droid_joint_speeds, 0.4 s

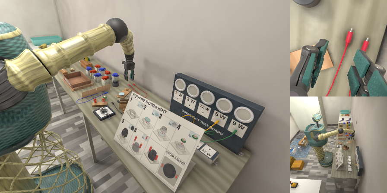R joints 108 -10 45 65 -46 -58 -33, 825 232 100, -1 3 -100, 100 -5 -1, 45. Torso joints 681. Base. Camera 203 -853 685, 51 68 -53, 81 -58 4

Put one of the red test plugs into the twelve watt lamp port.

[-0.07, -0.02, 0.01, -0.05, -0.03, 0.01, 0.00, 0.60, 0.000, 0.000, 0.000, 0.000]
